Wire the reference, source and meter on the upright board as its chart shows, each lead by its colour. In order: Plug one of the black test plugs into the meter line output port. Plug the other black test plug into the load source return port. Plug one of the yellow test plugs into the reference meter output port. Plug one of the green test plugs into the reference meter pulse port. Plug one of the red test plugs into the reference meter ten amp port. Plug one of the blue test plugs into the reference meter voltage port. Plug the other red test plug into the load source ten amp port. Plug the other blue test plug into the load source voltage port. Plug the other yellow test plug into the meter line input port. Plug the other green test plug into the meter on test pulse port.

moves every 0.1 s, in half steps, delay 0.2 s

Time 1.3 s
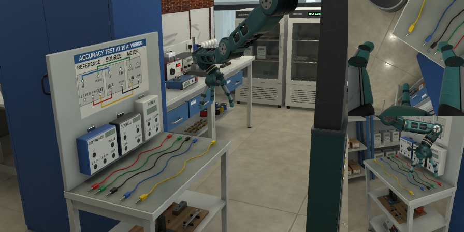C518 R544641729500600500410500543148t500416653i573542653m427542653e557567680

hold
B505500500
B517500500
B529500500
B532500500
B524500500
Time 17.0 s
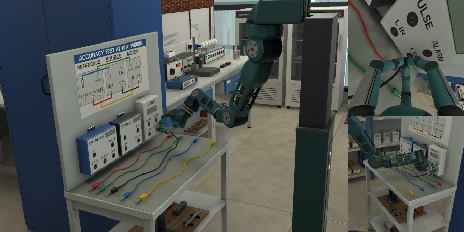C518 R478668722429557541519459589010t500486650i510506652m488507651e556635658

R475500513
R486498507
R496498501
R505498496
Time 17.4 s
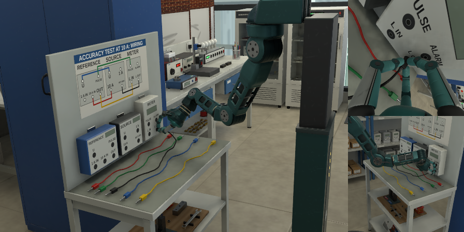C518 R476668723429557541519459589010t500486650i510506652m488507651e555634660

R505500496
hold
hold
R505498496t500513493i499499499m518490489
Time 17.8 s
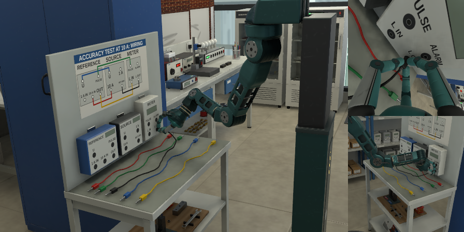C518 R476667723428556541519459589010t500486650i510506652m488507651e556634659

R507498495t500500499i501500500m501500500
R510498492t500499500m499500500
R516496490t500499500i502501501m499501500
R528486484t500499499i503502500m499500499
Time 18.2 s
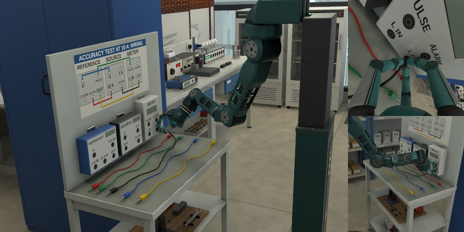C518 R476667722428556541519459589013t500484651i510506651m486508652e556635658

R536470477503498501500t500498499i503502500m499501499
R534448469516490503500t500496501i508504500m496502500
R525430462529478505500t500496502i507504501m496502501
R514418450539470508500t500496502m496502501
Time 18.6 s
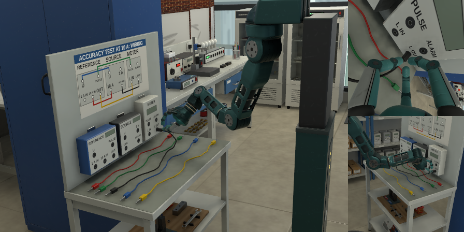C518 R483660717426553542516455588018t500482650i514508651m484509651e561638653

R506418439545464507500
R489440421546460505500
R474466409546456503500t500499500
R461486401543454502500
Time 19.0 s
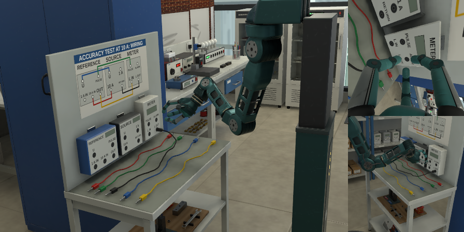C518 R484644703414538535498429571027t500478652i519511652m481511652e564641646

R453498398540454501500
R453502398540454501500
R453502398540452501500
R453504398540452501500
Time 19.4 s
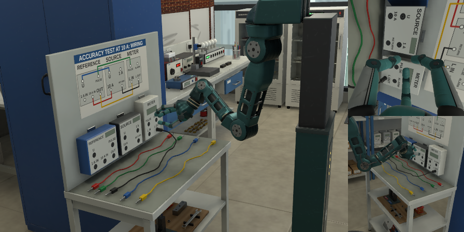C518 R474642681405529514479411540028t500478652i519511652m481511652e564643638

R451502398542454504500
R453502398542454504500
R453502398542454504500
R452502400540454505500
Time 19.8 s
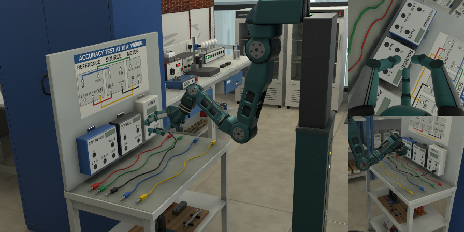C518 R464642657404527488473404500028t500478652i519511652m481511652e562643633

R452502400540452505500
R452500400540452505500
R455502402541454507500
R453504404541454507500
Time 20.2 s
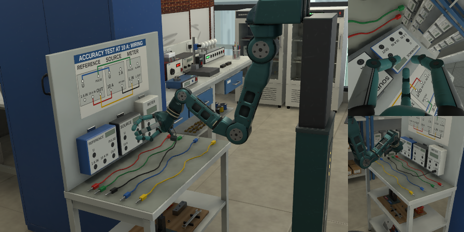C518 R453643634412531464483409462028t500478652i519511652m481511652e555642631

R455508408542454504500
R461524418542454506500
R466544434541454507500
R474568450541454507500
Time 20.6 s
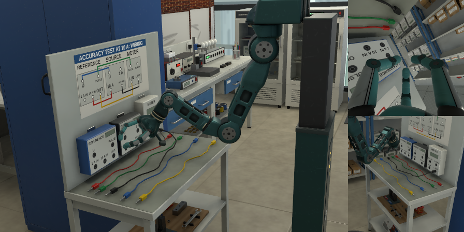C518 R443646614427542446506426433028t500478652i519511652m481511652e545639626

R478584463541454507500
R482586473536458506500
R486578477532464506500
R490562484525474506500
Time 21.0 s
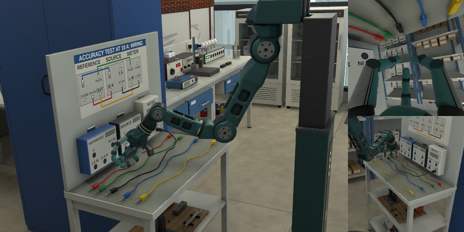C518 R438663604445557439535449422028t500478652i519511652m481511652e540637624

R494542489518484504500
R498522494510492503500
hold
R501502502
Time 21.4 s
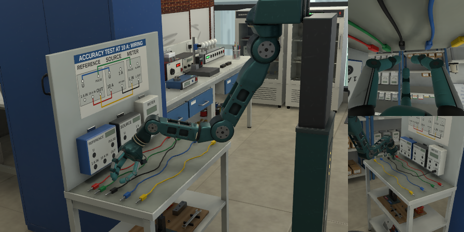C518 R437673601453564440549462421028t500478652i519511652m481511652e539636623

hold
R498502501
R489514500500498500500
R481526500500496500500
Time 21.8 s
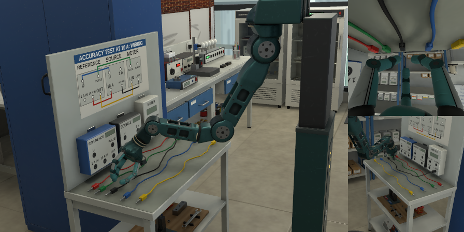C518 R437674601452564440548462421028t500478652i519511652m481511652e539636623

R485528501
R494524500
R498522501
R500518500
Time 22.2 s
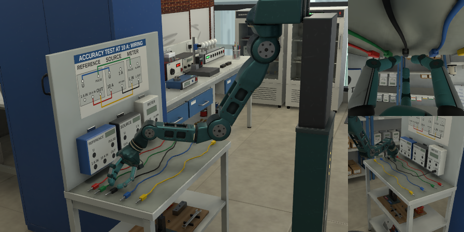C518 R434679601454564439550462422028t500478652i519511652m481511652e536635623

R500512500
hold
R500500500
Rt500499501
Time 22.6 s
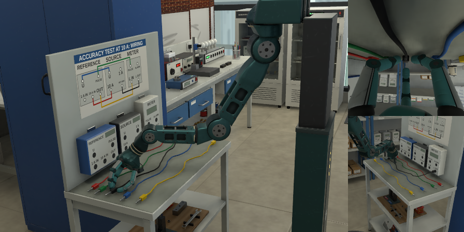C518 R434682601453564439550462422027t500478652i519511652m481511652e535634623

Rt500501501i498499500m502499500
R500502500t500507501i493496500m507496500
R500504500t500507500i495497500m505497500
R500506500t500508496i490494495m510494495
Rt500517491i479488487m521488487
R500504500t500517491i477487485m522488486
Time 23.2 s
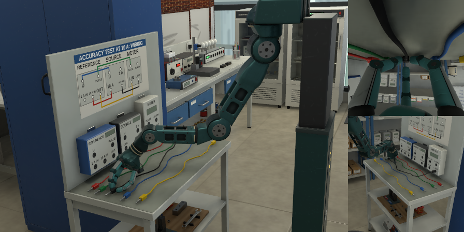C518 R434682601453564439550462422017t500484653i515509653m485508653e536634623

Rt500511495i485491492m510494495
Rt500513494i483490490m507496496
Rt500516492i479488487m510494494
Rt500517491i478487485m496502504
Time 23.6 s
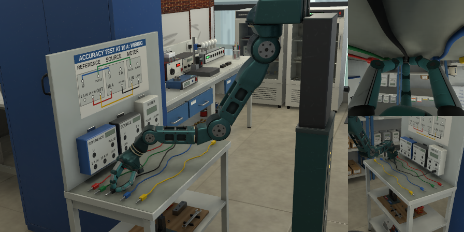C518 R434683601453564439550462422007t500485651i513508652m496502647e535634623

Rm493504506
Rm492505506
Rm492505505
Rm499500500
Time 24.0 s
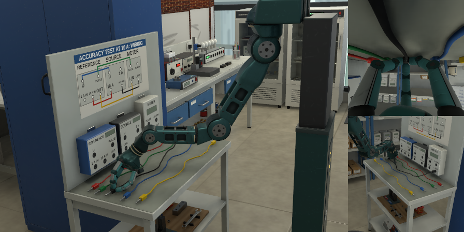C518 R434683601453564439550462422009t500485651i513507651m492505651e536634623

Rm503498498
hold
hold
hold
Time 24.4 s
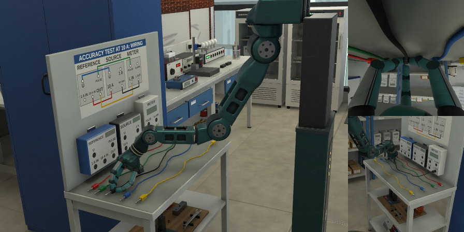C518 R434683601453564439550462422011t500486651i513507651m489506652e535634623

hold
R503480497
R508460497
R511450502500502500500
R520452514499508498500
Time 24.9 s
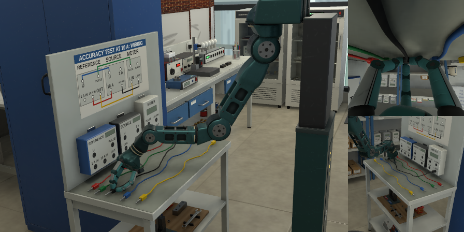C518 R434680601453564439550462422010t500485651i513507651m491505651e537635623

R531464544498522494500
R541480575499534490500
R548486593499542490500
R550488599499546492500
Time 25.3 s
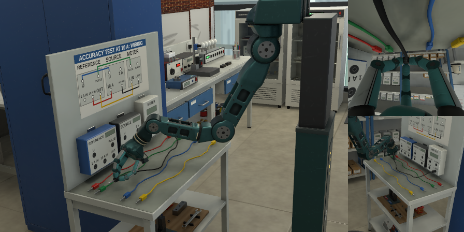C518 R440671608448565445539460417010t500485651i513507651m491505651e543638624

R552488600500550494500
R552488600501552496500
R551490601501552496500
R551490601501554497500
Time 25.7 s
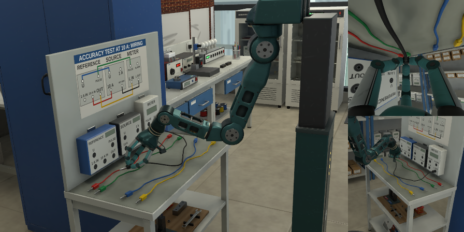C518 R451668630435568466505458409010t500485651i513507651m491505651e553642626

R551490603504556499500
R551490601504556501500
R543492593505554502500
R535494587506554504500
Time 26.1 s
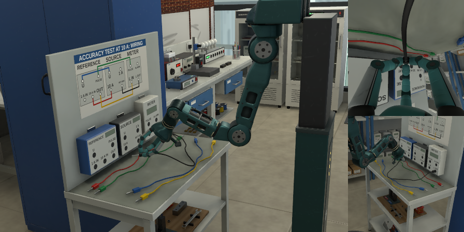C518 R462666653428569495467460414010t500485651i513507651m491505651e559643627

R519502583506548504500
R501508574506540504500
R489510559506532504500
R485510541505524502500
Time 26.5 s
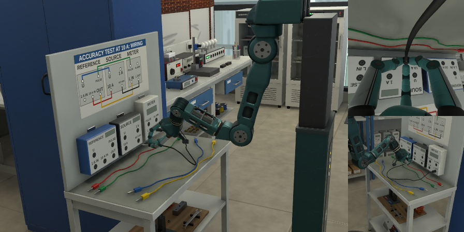C518 R469666673429566525439461431010t500485651i513507651m491505651e557643629

R490506520503514501500
hold
R500500500
hold
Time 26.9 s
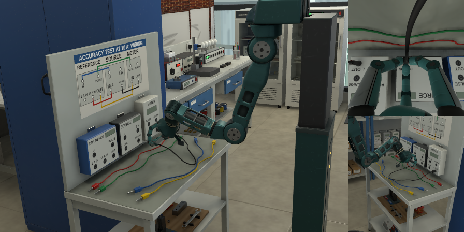C518 R467667681433564537430461440010t500485651i513507651m491505651e554642630

R498500501
R486500507
R475498513500498500500
R474498516
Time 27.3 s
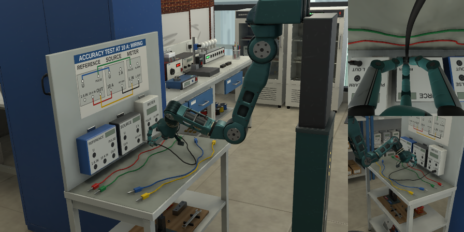C518 R466667681433564537430461440010t500485651i513507651m491505651e553641631

R476500515
R477500512
R479500512
R479498512
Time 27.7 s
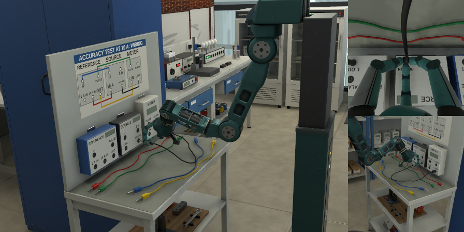C518 R460667684432564536431461439010t500485651i513507651m491505651e547639633

R473498514
R473500514
R469498515
R471500514
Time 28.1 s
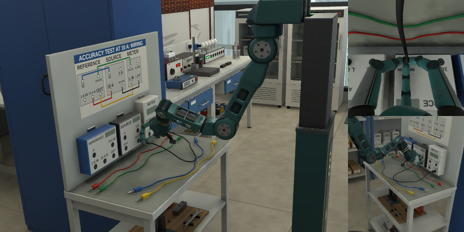C518 R457667686433565536430462440009t500486651i513507651m491505651e544638634

R484500508
R497498499m501499499
R507498495m502499498
R507500495
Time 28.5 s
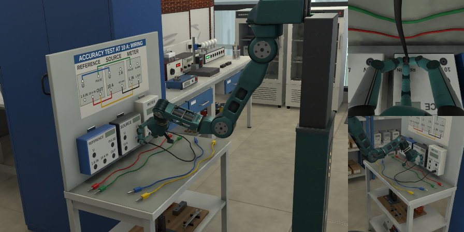C518 R455667687433565536430462440009t500485651i513507651m492505651e543637635

Rm500500499
hold
Rm500500501
Rt500513494i483490490
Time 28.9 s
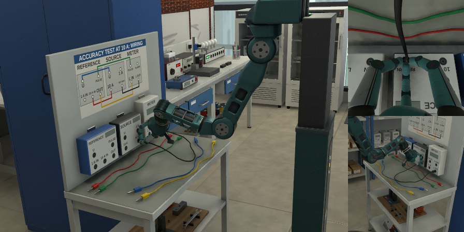C518 R456667687432564536431461439008t500485651i513507651m493504649e544638634

R507500495t500504498i494497497m501500500
R509500495t500499500i501500500m500500499
R512498492m499501499
R519494489t500499500i501501500m497502500
R531486479499498498500t500498499i502501499
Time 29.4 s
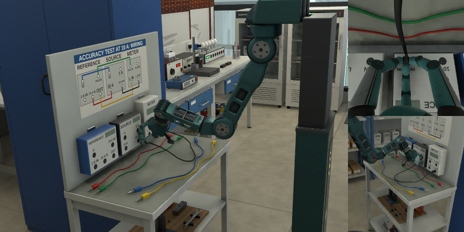C518 R456667687432564536431461439010t500483652i514508652m493504649e544638634

R541478466499494498500t500496500i504502500m493504501
R543478440499478498500m492505502
R541482413497462499500t500496501i504502501m492505503
R540486397497454497500
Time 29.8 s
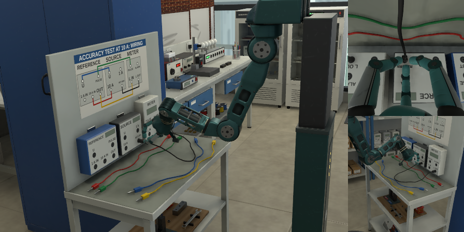C518 R463663680432565533433462437018t500480652i516509651m488507649e552641631

R535492390497452497500m496502502
R525500385497450499500
R518508383497450499500
R514514383497450499500
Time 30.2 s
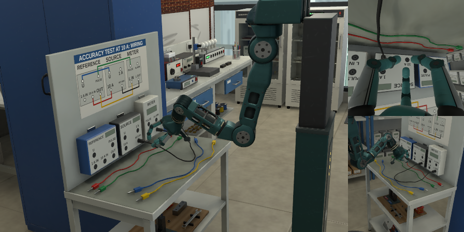C518 R471661656426567507457461418027t500478652i519511652m482511652e566645625

R511518382498450501500
R509518382499452503500
R507518383499452503500
R501520383499452503500
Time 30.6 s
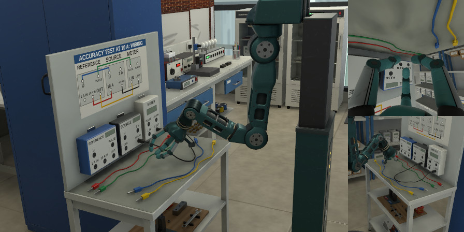C518 R474664629429567479490461409028t500477653i519511652m481511653e575646623

R491522384499452503500
R472526391499454504500
R459528402499458504500
R461526427499468504500
